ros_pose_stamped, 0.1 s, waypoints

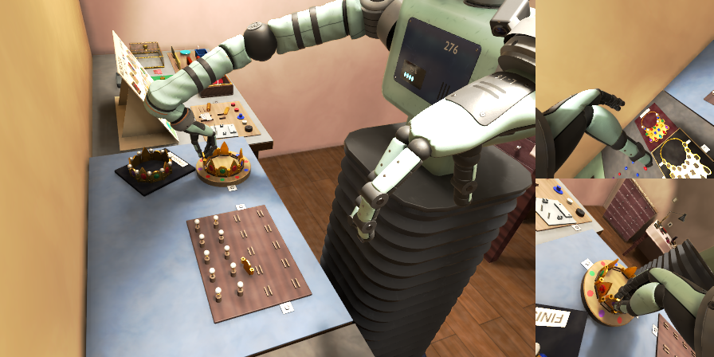R 458 -328 70, 3 1 -100, -100 2 -3, 0, tips 12 34 105, 20 46 105, 6 47 106. L 420 373 462, 0 0 -100, -100 0 0, 81, tips 13 10 103, 18 -89 104, 3 -90 105. Base. Camera 615 533 651, -31 -73 -61, -94 34 6
right_pose: {position: {x: 0.4576, y: -0.3281, z: 0.0697}, orientation: {x: -0.701, y: 0.713, z: -0.008, w: 0.014}}
right_gripper: {position: 0.0001}
right_thumb: {thumb_x: 0.0124, thumb_y: 0.0338, thumb_z: 0.1050}
right_index: {index_x: 0.0200, index_y: 0.0465, index_z: 0.1053}
right_middle: {middle_x: 0.0055, middle_y: 0.0466, middle_z: 0.1058}
left_pose: {position: {x: 0.4198, y: 0.3728, z: 0.4620}, orientation: {x: -0.707, y: 0.707, z: -0.001, w: 0.000}}
left_gripper: {position: 0.0806}
left_thumb: {thumb_x: 0.0127, thumb_y: 0.0103, thumb_z: 0.1033}
left_index: {index_x: 0.0178, index_y: -0.0890, index_z: 0.1043}
left_middle: {middle_x: 0.0034, middle_y: -0.0895, middle_z: 0.1053}
base: {forward: 0.0000, left: 0.0000, turn_left: 0.000}

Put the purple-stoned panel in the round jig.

right_pose: {position: {x: 0.4586, y: -0.3288, z: 0.0632}, orientation: {x: -0.704, y: 0.709, z: -0.005, w: 0.039}}
right_gripper: {position: 0.0007}
right_thumb: {thumb_x: 0.0136, thumb_y: 0.0434, thumb_z: 0.1020}
right_index: {index_x: 0.0191, index_y: 0.0424, index_z: 0.1038}
right_middle: {middle_x: 0.0048, middle_y: 0.0424, middle_z: 0.1040}
left_pose: {position: {x: 0.4200, y: 0.3728, z: 0.4619}, orientation: {x: -0.707, y: 0.707, z: 0.000, w: -0.001}}
base: {forward: -0.0002, left: -0.0002, turn_left: 0.000}
